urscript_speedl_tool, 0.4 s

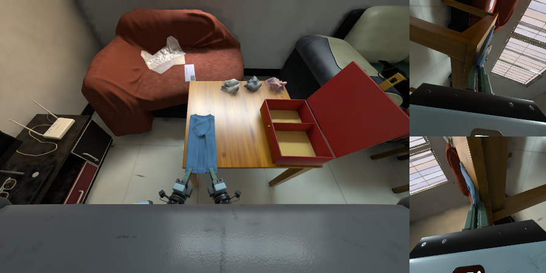R 33 660 210, -29 20 94, -1 98 -21, 4. L -73 659 208, 31 19 93, -1 -98 21, 4. Base. Head 0 58. Camera 1217, 0 85 53, 100 0 0

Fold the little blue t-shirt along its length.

speedl(in_tool([-0.022, -0.051, -0.067, -0.55, -0.03, 0.18]), a=5) # right
rq_move(255) # right
speedl(in_tool([-0.025, 0.053, -0.064, 0.56, 0.00, -0.18]), a=5) # left
rq_move(242) # left
set_base([0.000, 0.000, 0.000])
set_head([0.00, 0.00])
